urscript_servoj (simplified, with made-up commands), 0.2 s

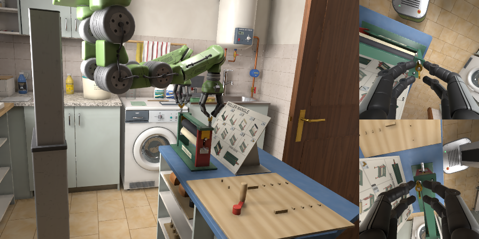R joints -13 1 80 30 124 144 -28, 546 -88 266, 1 1 -100, -96 27 0, 14, tips 18 -15 147, 18 15 146, -18 15 147, -18 -15 147. L joints 2 -1 79 36 118 150 38, 546 217 266, 0 1 -100, -21 98 1, 15, tips 18 15 147, 18 -16 147, -18 -15 147, -18 16 147. Torso joints 832. Base. Camera -118 -1154 524, 42 88 -23, 91 -42 6
right: servoj([-0.2269, 0.0227, 1.4025, 0.5183, 2.1644, 2.5049, -0.4859])
right: rq_move(226)
right: set_thumb([0.018, -0.015, 0.147])
right: set_index([0.018, 0.015, 0.146])
right: set_middle([-0.018, 0.015, 0.147])
right: set_ring([-0.018, -0.015, 0.147])
left: servoj([0.0361, -0.0157, 1.3756, 0.6227, 2.0508, 2.6201, 0.6616])
left: rq_move(224)
left: set_thumb([0.018, 0.015, 0.147])
left: set_index([0.018, -0.016, 0.147])
left: set_middle([-0.018, -0.015, 0.147])
left: set_ring([-0.018, 0.016, 0.147])
set_torso([0.832])
set_base([0.000, 0.000, 0.0000])

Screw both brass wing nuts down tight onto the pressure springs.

right: servoj([-0.2283, 0.0169, 1.3726, 0.5423, 2.1841, 2.4790, -0.4661])
right: rq_move(240)
right: set_thumb([0.018, -0.010, 0.147])
right: set_index([0.018, 0.011, 0.147])
right: set_middle([-0.018, 0.010, 0.147])
right: set_ring([-0.018, -0.010, 0.147])
left: servoj([0.0365, -0.0261, 1.3442, 0.6557, 2.0708, 2.5971, 0.6811])
left: rq_move(240)
left: set_thumb([0.018, 0.010, 0.147])
left: set_index([0.018, -0.011, 0.147])
left: set_middle([-0.018, -0.009, 0.147])
left: set_ring([-0.018, 0.011, 0.147])
set_base([0.000, 0.000, -0.0001])
